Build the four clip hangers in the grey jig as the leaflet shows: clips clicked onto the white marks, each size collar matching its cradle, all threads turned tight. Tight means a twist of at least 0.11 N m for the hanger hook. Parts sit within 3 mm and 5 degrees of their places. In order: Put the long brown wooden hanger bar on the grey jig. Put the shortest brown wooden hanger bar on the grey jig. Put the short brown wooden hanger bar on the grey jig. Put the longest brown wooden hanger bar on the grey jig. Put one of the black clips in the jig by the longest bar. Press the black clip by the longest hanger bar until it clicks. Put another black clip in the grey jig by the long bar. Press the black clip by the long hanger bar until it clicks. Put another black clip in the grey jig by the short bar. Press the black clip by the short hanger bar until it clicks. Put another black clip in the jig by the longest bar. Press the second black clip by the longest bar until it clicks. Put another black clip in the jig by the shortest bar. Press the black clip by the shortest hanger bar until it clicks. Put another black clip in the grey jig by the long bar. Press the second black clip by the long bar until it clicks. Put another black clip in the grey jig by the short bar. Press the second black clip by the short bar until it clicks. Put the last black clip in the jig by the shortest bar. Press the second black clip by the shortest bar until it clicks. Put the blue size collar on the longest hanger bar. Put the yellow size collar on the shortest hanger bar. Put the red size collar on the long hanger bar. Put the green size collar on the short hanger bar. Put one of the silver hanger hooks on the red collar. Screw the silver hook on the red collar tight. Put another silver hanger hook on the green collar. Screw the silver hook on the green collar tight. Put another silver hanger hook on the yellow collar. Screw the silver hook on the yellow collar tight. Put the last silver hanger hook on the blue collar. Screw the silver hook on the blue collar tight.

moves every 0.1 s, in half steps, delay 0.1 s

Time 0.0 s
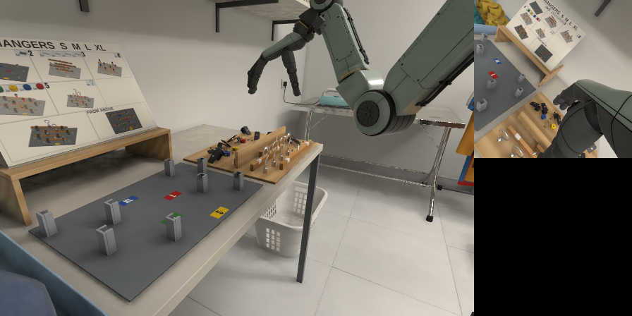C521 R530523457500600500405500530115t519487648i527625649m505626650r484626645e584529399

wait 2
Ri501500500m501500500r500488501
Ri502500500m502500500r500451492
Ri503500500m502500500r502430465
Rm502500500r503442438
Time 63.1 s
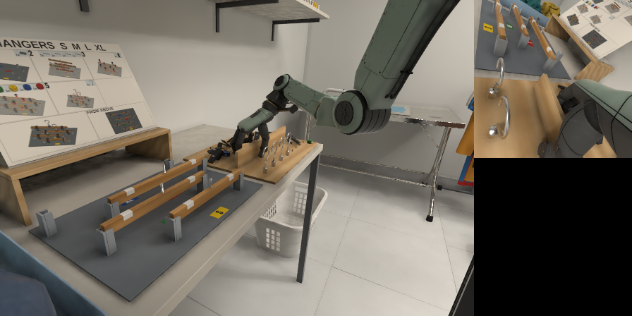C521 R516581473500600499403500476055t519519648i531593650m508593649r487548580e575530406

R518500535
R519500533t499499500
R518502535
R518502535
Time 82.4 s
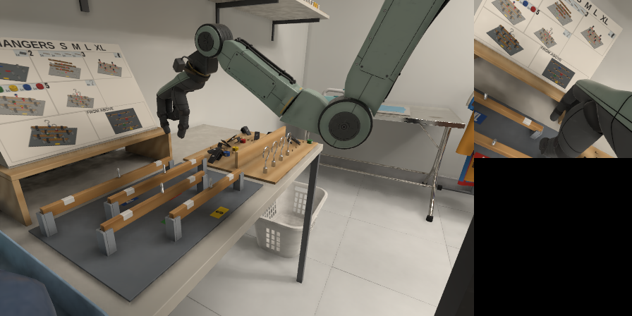C521 R459549433495600498421497562022t520527649i520583650m508553590r487548580e559532389

Rt500501500i500501500r500500501 B515499444
Rt500499501i499507502r500500501 B516499440
B517499437
R502500501t500501500 B518499435
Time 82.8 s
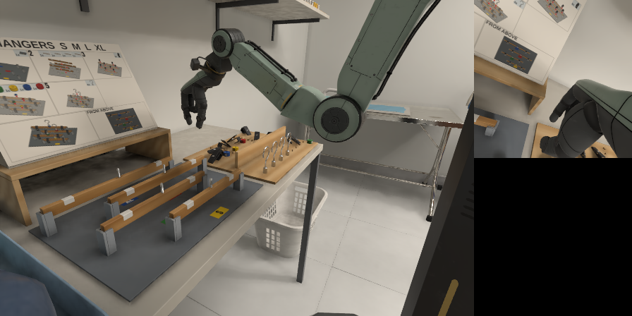C521 R470549461495600499433497574019t520529649i520580650m507553590r487548580e561532400

Ri500501500 B518499434
B518499434
B518499436
B517499439
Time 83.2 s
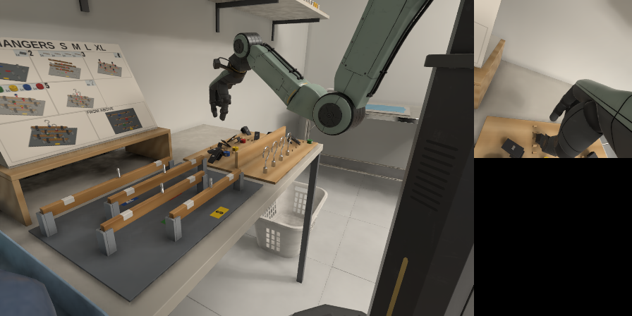C521 R486549488494600500447497585019t520530649i520582651m507553590r487548580e566532414

B515499442
B514499446
B513499452
B512499459
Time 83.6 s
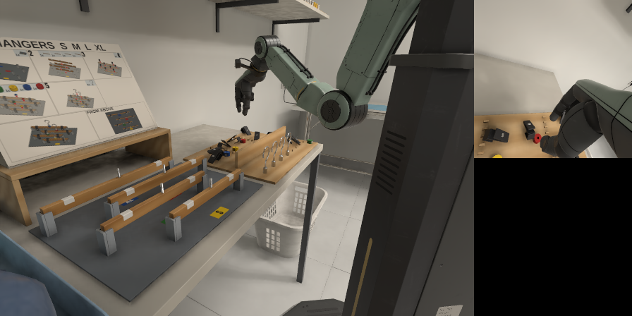C521 R510549515494600501465497594019t520530649i520583650m507553590r487548580e572532425

R498500499 B510499467
B507500474
B505500482
R497498497 B503500490
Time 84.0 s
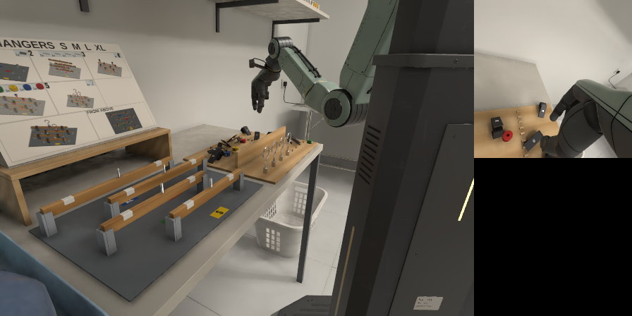C521 R524549526494600501475498597019t520530649i520583650m507553590r487548580e576532431

hold
hold
hold
R475508479504488493500
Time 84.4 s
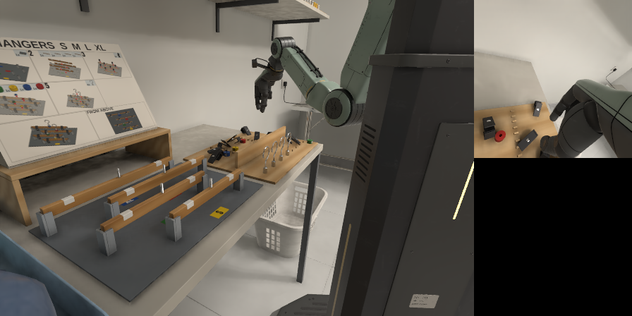C521 R527549529495600501477497597019t520530649i520583650m507553590r487548580e577532432

R448516458511474487500
R424524442513464479500
R411528432515458473500
R406530426514454471500
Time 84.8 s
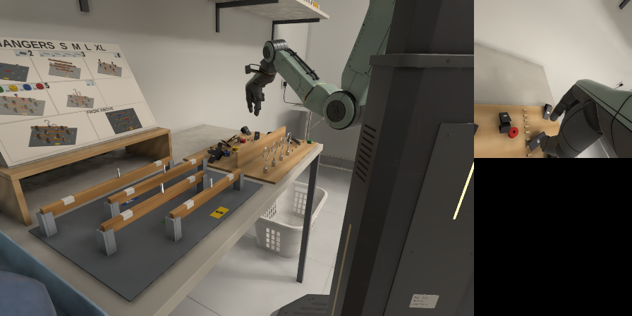C521 R517552521504600507461495592019t520530649i520583650m507553590r487548580e576533427

R408530427511454472500
R407530428507456471500
R412530432505460470500
R436534450503470478500
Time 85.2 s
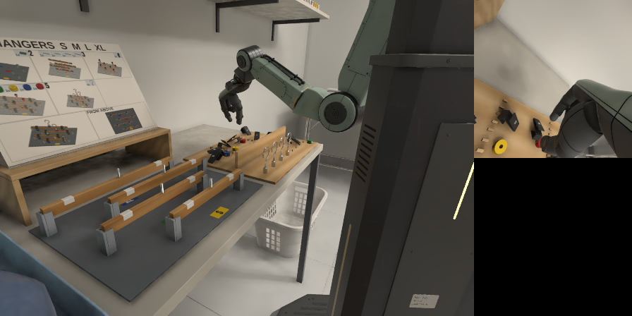C521 R497558506522595521431500573019t520530649i520583650m507553590r487548580e570532423

R463538471502482488500
R487524489
R499506497500498500500
hold
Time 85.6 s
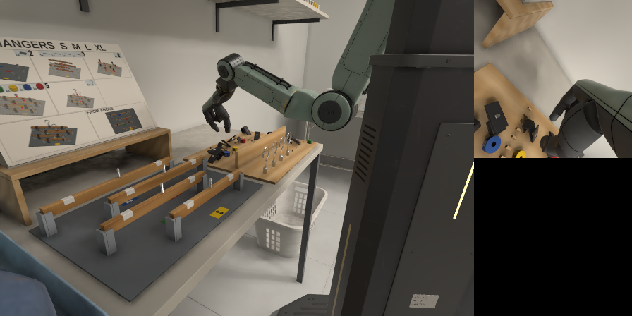C521 R488565499530591527422508562019t520530649i520583650m507553590r487548580e566532422

R500500500
R498504499
R499522497505506504500
R499540496508512507500
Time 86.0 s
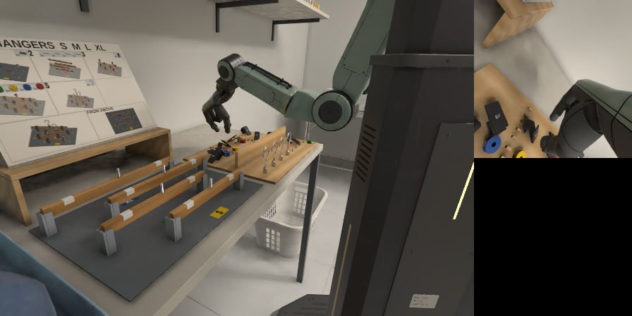C521 R488565499530592527421507561019t520530649i520583650m507553590r487548580e566532422

R501548496508512507500
R501544498506508506500
R503536503503504503500
R505528504502502501500
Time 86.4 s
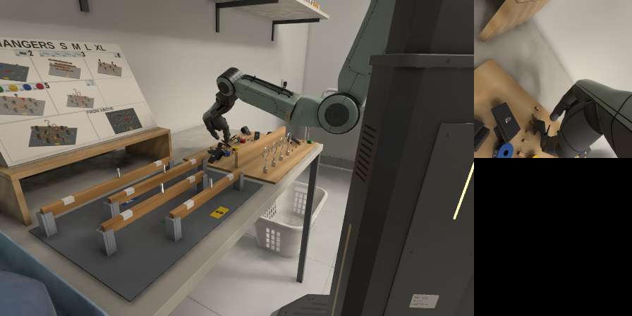C521 R488574498528591530426500568019t520530649i520583650m507553590r487548580e569533419

R503516503
hold
hold
hold
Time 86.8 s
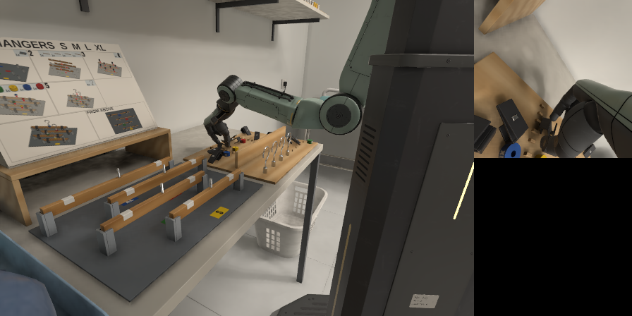C521 R488579499528591530427500568019t520530649i520583650m507553590r487548580e570533419

hold
Rt500503500i500495500
Rt500505500i500493500
Ri500493500
Rt500504500i501493500
Rt500504500i501493500
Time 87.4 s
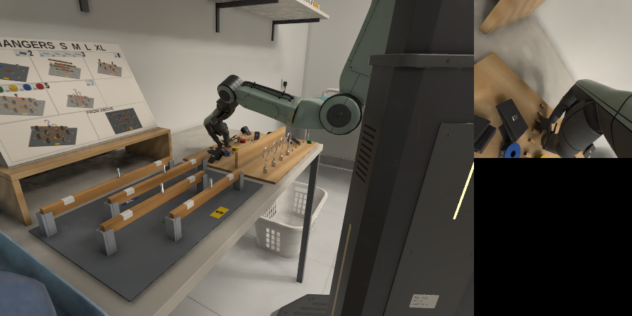C521 R488578499528591530427500568012t520534649i521576651m507553590r487548580e570533419

Ri501495500
Rt500502499i501495498
Rt500507498i501491497m501500497r500500497
Rt501513496i502487495m501500496r500500496
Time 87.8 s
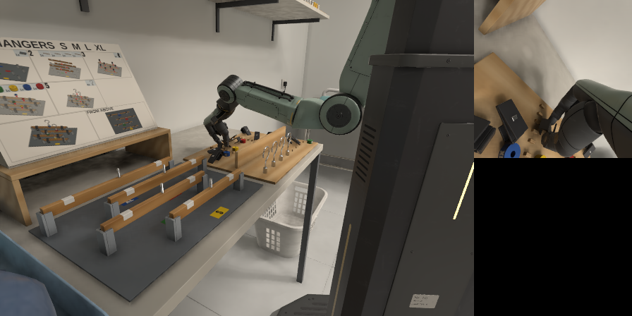C521 R488578499528591530427500568009t520535649i522573651m507553590r487548580e570533419

hold
R502494501t502514496i502488496m500500496r500500497
R502486501m500500496r500500497
R502476501502500501500t501513497m500500496r500500497
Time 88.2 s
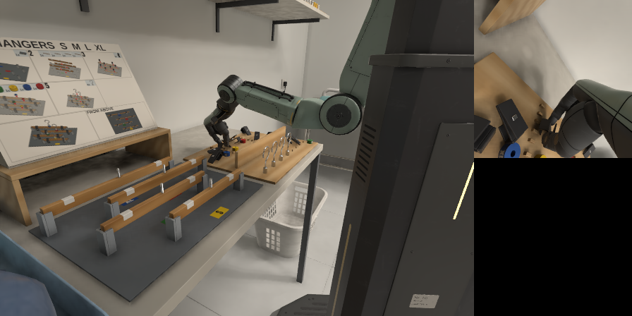C521 R488578499528591530427500568007t520536648i522572650m508553585r487549575e570533419

R500466500t501512497m500500496r500501497
R500460500m500500496r500501497
R500458500
R500468500t502513497m500500497r500501497
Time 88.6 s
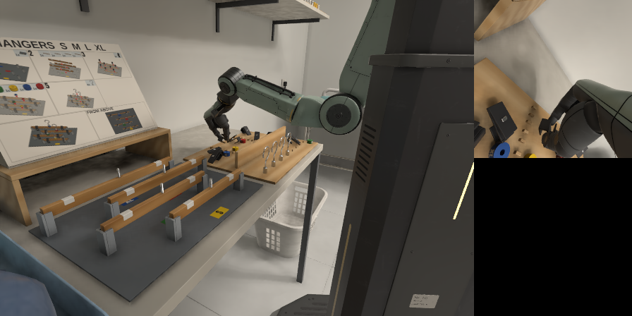C521 R488571499527591531427499568008t520536648i522572650m508553580r487549571e570533419

R500486500
Rm500501498r500501498
hold
hold
